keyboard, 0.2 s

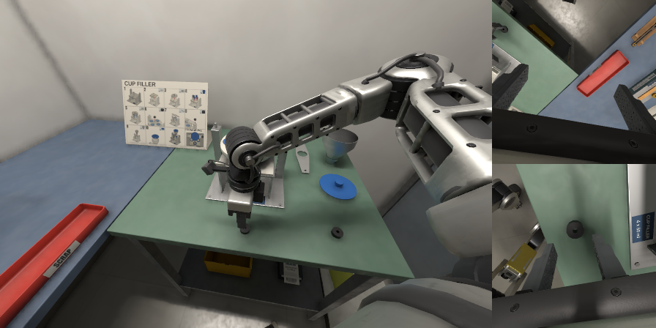R -6 374 243, -1 100 0, 16 0 99, 46. L -262 -18 77, 0 100 0, -93 0 -37, 110. Base. Head -22 40. Camera 457, 0 64 77, 100 0 0

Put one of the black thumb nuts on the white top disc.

R> f29 s2 q1
